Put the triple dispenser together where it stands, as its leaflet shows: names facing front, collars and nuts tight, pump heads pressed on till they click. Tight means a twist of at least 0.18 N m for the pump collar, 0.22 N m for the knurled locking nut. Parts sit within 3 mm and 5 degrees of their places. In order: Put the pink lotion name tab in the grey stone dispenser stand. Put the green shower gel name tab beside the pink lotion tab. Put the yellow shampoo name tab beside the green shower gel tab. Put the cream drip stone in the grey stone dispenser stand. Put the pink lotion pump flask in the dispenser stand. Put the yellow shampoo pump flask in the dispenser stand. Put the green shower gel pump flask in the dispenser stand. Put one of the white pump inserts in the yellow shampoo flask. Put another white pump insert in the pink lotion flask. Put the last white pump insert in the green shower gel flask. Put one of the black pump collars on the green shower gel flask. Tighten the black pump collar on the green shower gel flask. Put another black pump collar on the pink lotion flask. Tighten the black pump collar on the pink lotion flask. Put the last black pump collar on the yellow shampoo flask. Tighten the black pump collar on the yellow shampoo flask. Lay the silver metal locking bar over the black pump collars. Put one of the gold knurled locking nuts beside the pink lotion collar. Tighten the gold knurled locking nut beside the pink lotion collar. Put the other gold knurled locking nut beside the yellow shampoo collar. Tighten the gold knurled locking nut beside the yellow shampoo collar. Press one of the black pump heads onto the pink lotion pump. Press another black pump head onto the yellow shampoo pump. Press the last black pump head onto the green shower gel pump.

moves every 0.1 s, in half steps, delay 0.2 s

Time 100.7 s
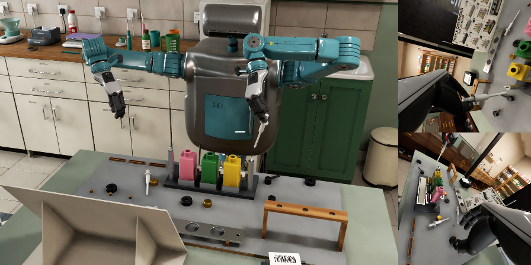C528 R431646564500600500551500414034t515522624i523572625m506571625e400624649 L544637532550583476544500590001t515464624i516443625m506455564e600590561

L439512512492506484500e415494514
L463508507496504491500e449500509
L483504504497502497500
hold
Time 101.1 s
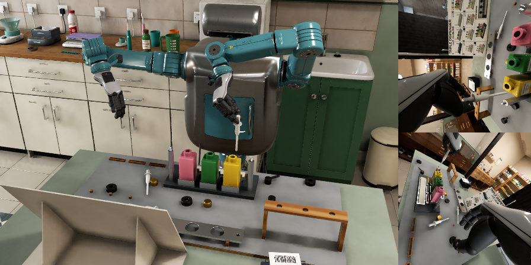C528 R431646565500600500551500414034t515522624i523572625m506571625e400624649 L528639535561572467548500588001t515464624i516443625m506455564e580587564

hold
hold
hold
L501504498498500500500t502490497m500500499
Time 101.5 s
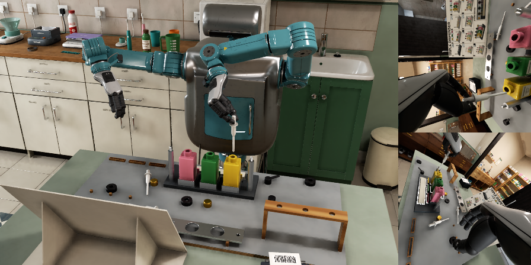C528 R431646565500600500551500414034t515522624i523572625m506571625e400624649 L526640536562571466548500587001t515464624i516443625m506455564e579587564

L501510498495500503500
L501528498493500504500
L501544498493500504500
L501558498
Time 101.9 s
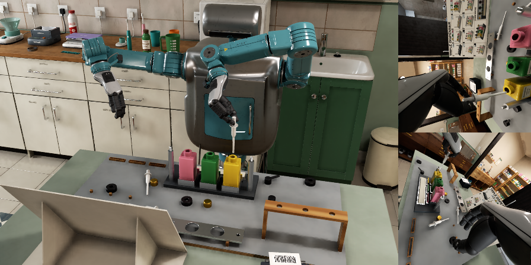C528 R431646565500600500551500414034t515522624i523572625m506571625e400624649 L527641535560571464548503587001t516465624i516443625m506455563e579588564

L500566498
L500560500
L500550500
L500540502e488516493
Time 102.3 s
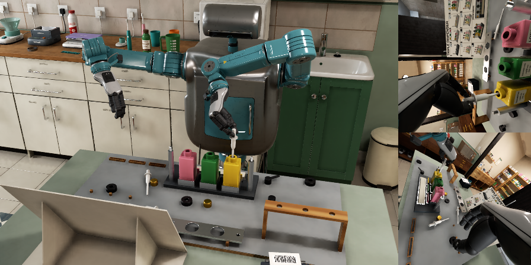C528 R431646565500600500551500414034t515522624i523572625m506571625e400624649 L527654535560571462548506587001t516465624i516443625m506455563e576594560

L500536500e489510497
L500534500e490514494
L500532500
L500524500
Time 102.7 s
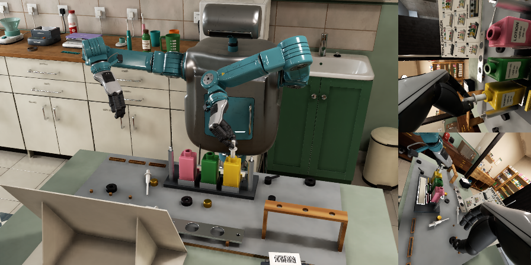C528 R431646565500600500551500414034t515522624i523572625m506571625e400624649 L527663535560571462548506587001t516465624i516443625m506455563e573597559

L500516500
L500508500
L500502500
hold
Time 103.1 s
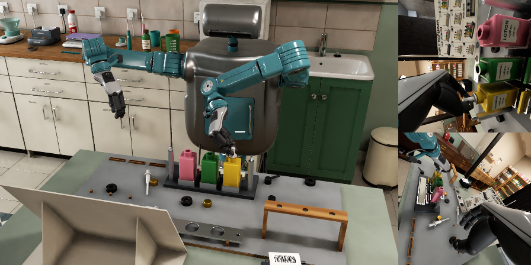C528 R431646565500600500551500414034t515522624i523572625m506571625e400624649 L527667535560571462548506587001t516465624i516443625m506455563e572599558

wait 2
L500500500t501495498i501506498
L500502500t500501500i500501500
Li500499500
L500500500t500501500i500498500
L500494500t500502500i500498500
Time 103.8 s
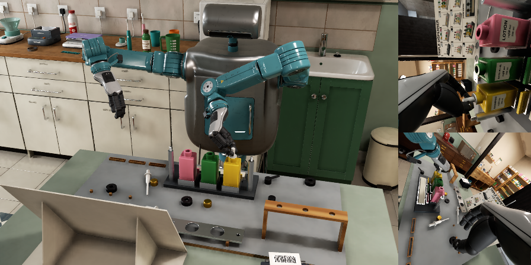C528 R431646565500600500551500414034t515522624i523572625m506571625e400624649 L527668535560571462548506587003t516466624i516442625m506455563e572600558

L500486500t500503500i499497500
L500474500t500506500i499493500m500501504
L498462500
L489458505500504500500m500501508
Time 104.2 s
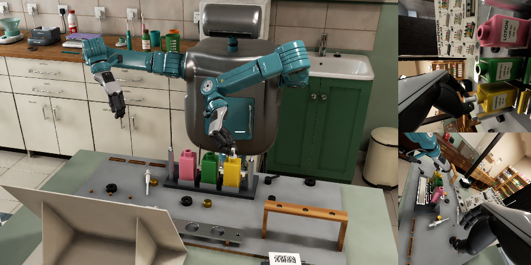C528 R431646565500600500551500414034t515522624i523572625m506571625e400624649 L527666535560571462548506587007t516469624i516439625m506455563e573598558

L474460511500510500500m500500505
L445470520502518501500m500499504e476484519
L419482531502524501500m500500502e459496517
L398490538502532501500m500500502e450532498
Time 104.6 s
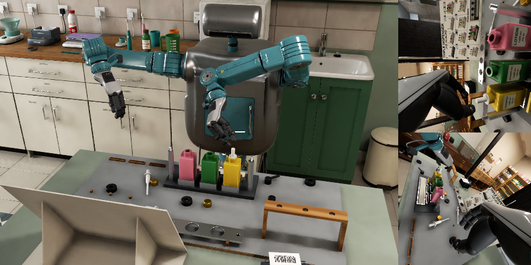C528 R431646565500600500551500414034t515522624i523572625m506571625e400624649 L522657536557571460553506585013t515473624i516433625m507456570e572594561

L387498541504536501500m500500502e445564485
L387502541504538501500m500500502e440570491
L387506543502538501500e440564501
L395522541502538501500e445550510
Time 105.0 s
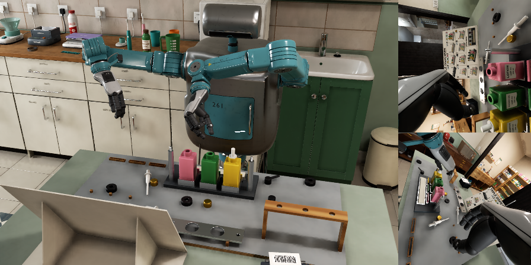C528 R431646565500600500551500414034t515522624i523572625m506571625e400624649 L500655544546573450571503570013t515473624i516433625m507456573e560604560

L404544537504538501500e451560509
L415568530504540501500e464586497
L426588527504540501500e473614492
L432600526502538501500e483622496
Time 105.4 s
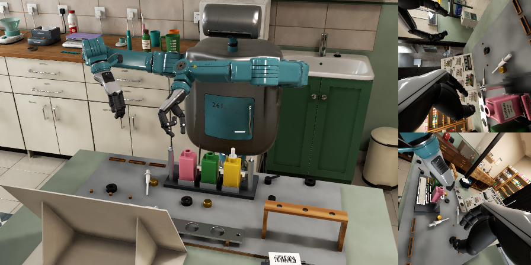C528 R431646565500600500551500414034t515522624i523572625m506571625e400624649 L477662552531575441588502548013t515473624i516433625m507456574e549619562

L436604525502538501500e485622506
L441598521504536499500e491612515
L451584519504532499500e494590518
L465560515502522501500e498568517
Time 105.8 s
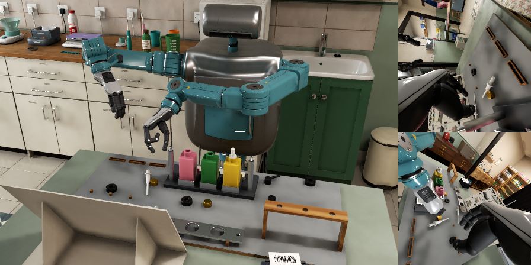C528 R431646565500600500551500414034t515522624i523572625m506571625e400624649 L462683557514576437598500522013t515473624i516433625m507456574e545643563

L480538509500514502500e501542510
L491518504
hold
L500502500
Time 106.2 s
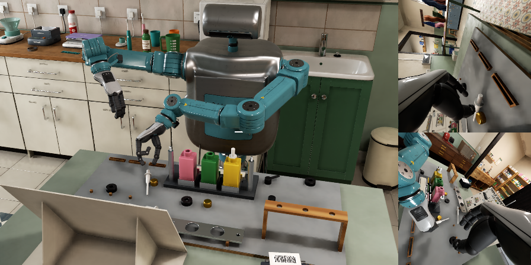C528 R431646565500600500551500414034t515522624i523572625m506571625e400624649 L455694560505577437600500508013t515473624i516433625m507456574e544653566

hold
hold
L500500500
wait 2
L500506498
L499514496
L500526494e505524505
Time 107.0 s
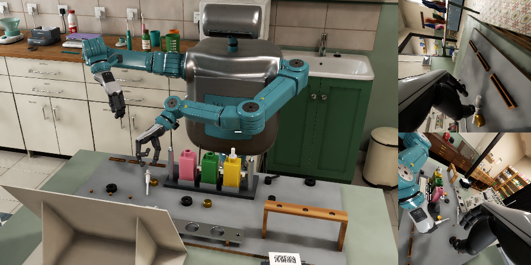C528 R431646565500600500551500414034t515522624i523572625m506571625e400624649 L455694560505577437600500508013t515473624i516433625m507456574e544653566

L502534491500502500500e508538508
L502530491e508530506
L500520494
hold
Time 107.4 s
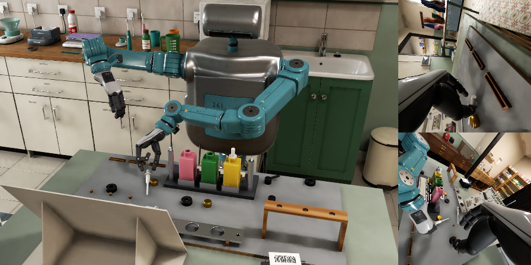C528 R431646565500600500551500414034t515522624i523572625m506571625e400624649 L455700558504577437600500507013t515473624i516433625m507456574e546659567

hold
hold
L500502500t500496500i500505500
hold
L500502500i500505500
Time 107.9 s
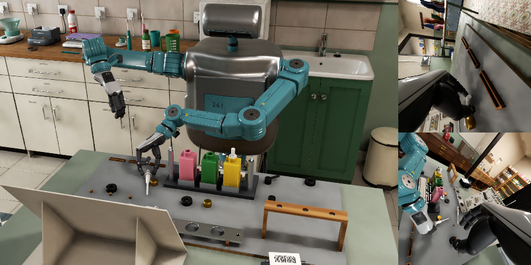C528 R431646565500600500551500414034t515522624i523572625m506571625e400624649 L455702558504577437600500507013t515473624i516433625m507456574e546660567

Lt499497500i500506500
Lt499497500i500505500
Lt500497500i501506500
Lt500496500i501506500
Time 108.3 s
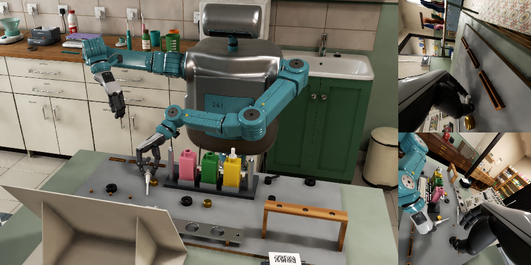C528 R431646565500600500551500414034t515522624i523572625m506571625e400624649 L455702558504577437600500507005t515468624i516441626m507456574e546660567

Lt500499500i500503499
Lt501494498i501507497m500500499
Lt501490496i502510495m500500497
L500496500t501488496i502511496
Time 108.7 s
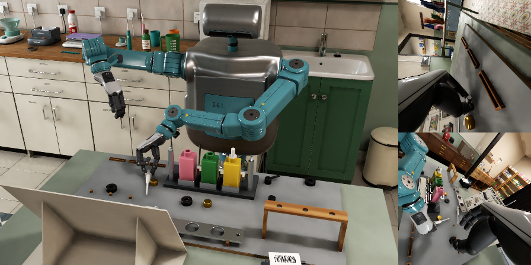C528 R431646565500600500551500414034t515522624i523572625m506571625e400624649 L455702558504577437600500507003t515468625i516444626m507456574e546660567

L500490500m500500497
L500480500m500500497
L500470500502500500500m500500497
L503456495506498500500m500500497
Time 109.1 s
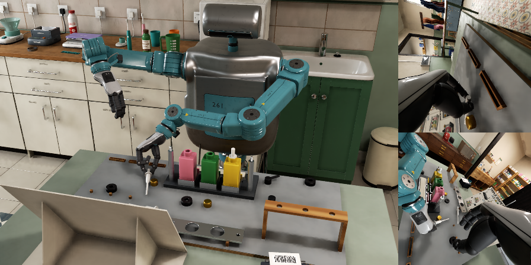C528 R431646565500600500551500414034t515522624i523572625m506571625e400624649 L455701558504577437600500507001t515466624i516445625m507456570e546659567

L506440490515494502500
L510420481528490503500t502489497m500500497e510442473
L514404474541488506500e517410463
L518388466554484509500m500500497e527394462
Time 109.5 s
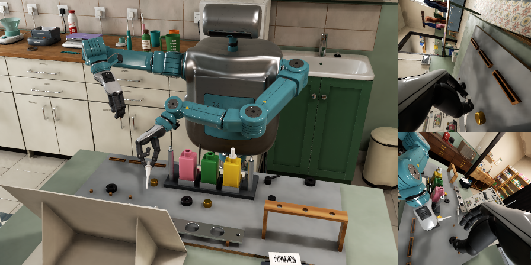C528 R431646565500600500551500414034t515522624i523572625m506571625e400624649 L456690557505583444600501510001t515466624i516445625m507456567e547652563

L521380462563480511500e535392468
L523376461566480514500e542398477
L525378461564480517500m500499499e544412485
L536388462563480519500e547434484
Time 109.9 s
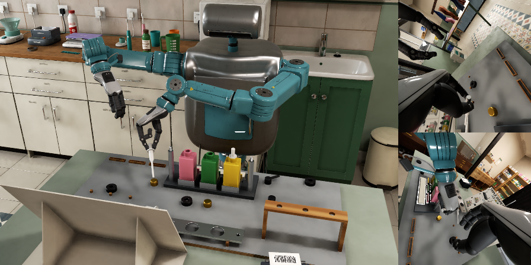C528 R431646565500600500551500414034t515522624i523572625m506571625e400624649 L460666551503598481597501523001t515466624i516444625m507456564e554629556

L547406465563480521500e559460479
L571432471562480525500e586498464
L592460479560480526500e615536458
L603486484556482525500e621566463
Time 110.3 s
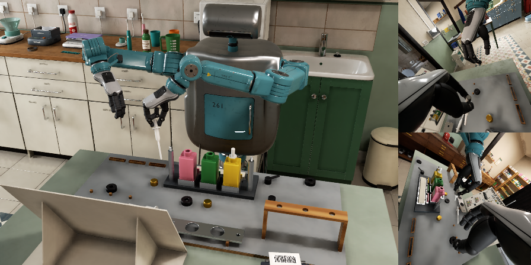C528 R431646565500600500551500414034t515522624i523572625m506571625e400624649 L468644545487596527593502538001t515466624i516444625m507455563e568620551

L598500489549486521500
L573506496535490514500
L543506499521494509500
L519506501
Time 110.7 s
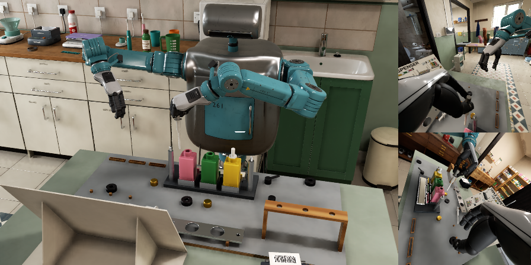C528 R431646564500600500551500414034t515522624i523572625m506571625e400624649 L488639543467576556587501550001t515466624i516444625m507455563e591633546

hold
hold
L500502500502500500500
hold
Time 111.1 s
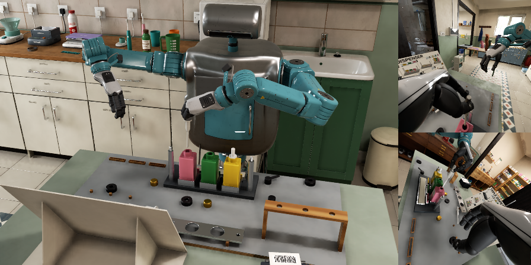C528 R431646565500600500551500414034t515522624i523572625m506571625e400624649 L492640543464571560586501551001t515466624i516444625m507455563e594635546

L500500500
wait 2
L498506500
L496514501500500498500
L496530501499500496500
